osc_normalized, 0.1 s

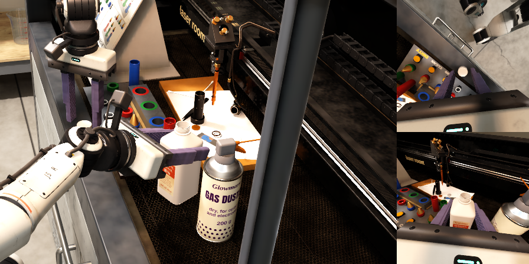R 569 63 106, 64 67 -37, 72 -69 0, 60. L 344 215 42, 0 0 -100, -96 29 0, 49. Base. Camera 559 -793 726, 2 82 -57, 100 3 8

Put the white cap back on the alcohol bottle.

[0.000, 0.000, 0.000, 0.000, 0.000, 0.000, 0.25, 0.001, 0.000, -0.025, 0.000, 0.000, 0.000, 0.23, 0.000, 0.000, 0.000]
